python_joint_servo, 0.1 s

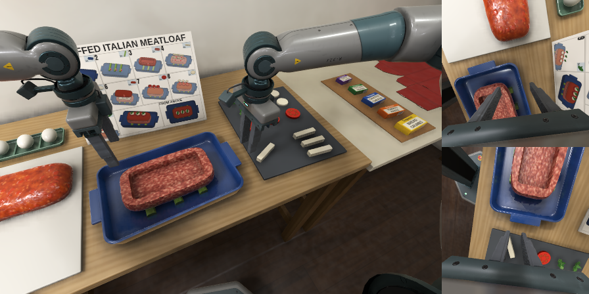R joints 102 37 -103 120 -85 80 -28, 514 -149 91, 0 0 -100, 94 33 0, 31. L joints 108 45 -107 118 -81 80 -11, 529 220 113, 0 0 -100, 99 15 0, 79. Torso joints 683. Base. Head -9 49. Camera 132 -11 545, 64 -10 -76, -15 -99 0
right.servo_j([1.777, 0.651, -1.799, 2.090, -1.486, 1.397, -0.492])
right.gripper.move(0.031)
left.servo_j([1.878, 0.789, -1.875, 2.061, -1.418, 1.396, -0.190])
left.gripper.move(0.079)
torso.move(0.683)
base.move(0.000, 0.000, 0.000)
head.move(-0.151, 0.863)

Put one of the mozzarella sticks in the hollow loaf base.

right.servo_j([1.738, 0.764, -1.827, 2.080, -1.538, 1.384, -0.837])
left.servo_j([1.890, 0.841, -1.885, 1.988, -1.404, 1.418, -0.078])
left.gripper.move(0.054)
base.move(0.000, 0.000, -0.001)
